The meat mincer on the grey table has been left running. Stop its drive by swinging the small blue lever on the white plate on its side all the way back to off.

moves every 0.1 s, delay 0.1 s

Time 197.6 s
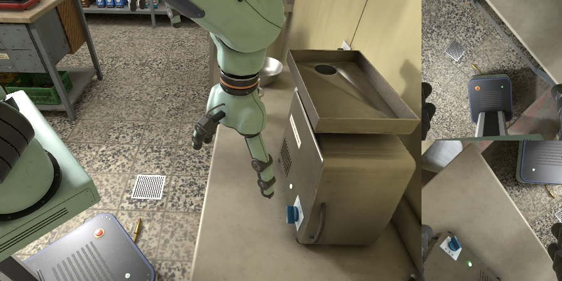C543 R514602344500600500433500574152t500408677i515590678m485590678e447485309 L466560444500600500567500426152t500592677i515409678m485409678e378488441

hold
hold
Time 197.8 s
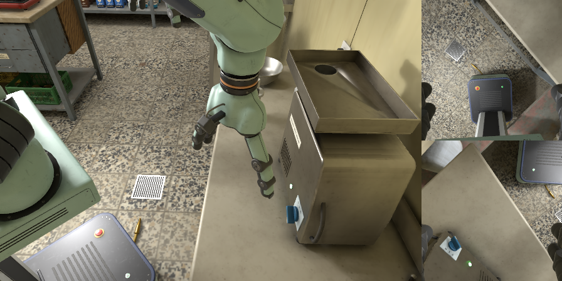C543 R514602344500600500433500574152t500408677i515590678m485590678e447485309 L466560444500600500567500426152t500592677i515409678m485409678e378488441

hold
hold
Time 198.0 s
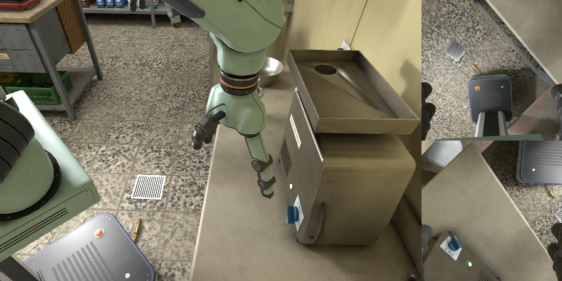C543 R514602344500600500433500574152t500408677i515590678m485590678e447485309 L466560444500600500567500426152t500592677i515409678m485409678e378488441

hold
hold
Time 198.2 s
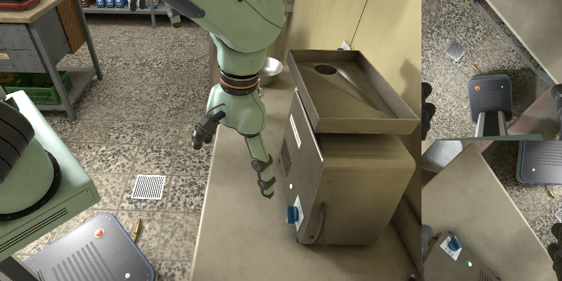C543 R514602344500600500433500574152t500408677i515590678m485590678e447485309 L466560444500600500567500426152t500592677i515409678m485409678e378488441

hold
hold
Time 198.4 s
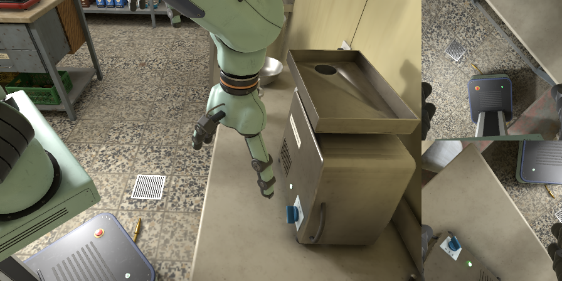C543 R514602344500600500433500574152t500408677i515590678m485590678e447485309 L466560444500600500567500426152t500592677i515409678m485409678e378488441

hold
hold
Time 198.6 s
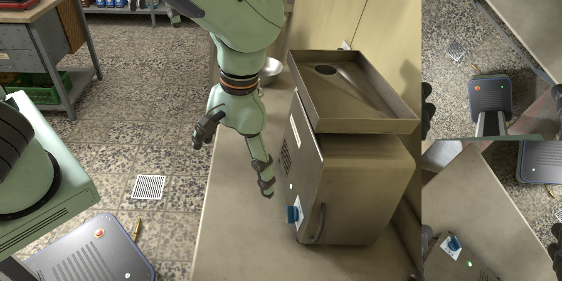C543 R514602344500600500433500574152t500408677i515590678m485590678e447485309 L466560444500600500567500426152t500592677i515409678m485409678e378488441

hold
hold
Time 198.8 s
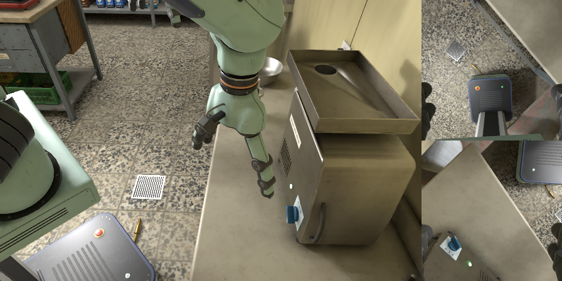C543 R514602344500600500433500574152t500408677i515590678m485590678e447485309 L466560444500600500567500426152t500592677i515409678m485409678e378488441

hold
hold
